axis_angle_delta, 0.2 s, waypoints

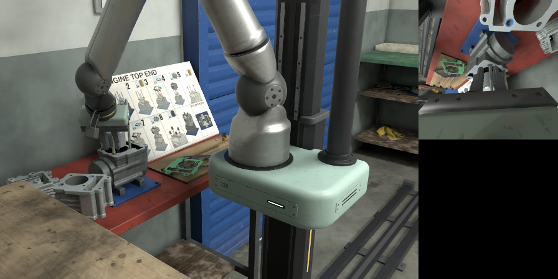R 226 -326 898, -37 -34 -87, 67 -74 0, 18. Base. Camera 806 510 1273, -71 -62 -35, -65 76 -1

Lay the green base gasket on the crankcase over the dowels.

position: 0.3 1.9 1.2; rotation: 0.00 0.00 -1.00 6.5; gripper: 5.8
base: 0.0 0.0 0.0
